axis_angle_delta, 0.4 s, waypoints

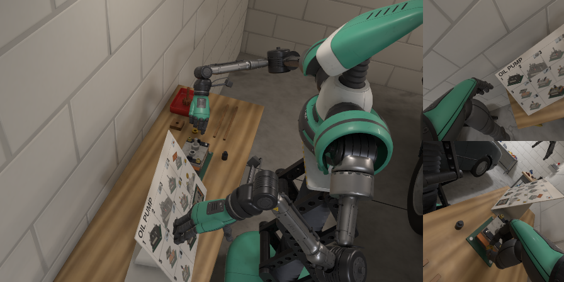R 427 -181 102, 0 1 -100, -9 100 1, 1, tips 15 36 124, 16 58 125, 7 45 63, -10 42 56, -22 41 51. L 373 465 342, 0 0 -100, -100 0 0, 96, tips 15 12 123, 21 -106 124, 4 -106 125, -13 -107 122, -28 -104 102. Base. Camera 390 1023 1132, 0 -74 -67, -99 -9 11

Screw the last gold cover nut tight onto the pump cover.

right position: -1.4 2.9 1.4; rotation: 0.01 0.01 1.00 40.4; gripper: 0.0; thumb: 0.2 1.4 -0.5; index: 0.2 -1.5 -0.6; middle: 0.0 0.0 0.0; ring: 0.0 0.0 0.0; little: 0.1 0.0 0.1
left position: 0.0 0.0 0.0
base: 0.0 0.0 0.0
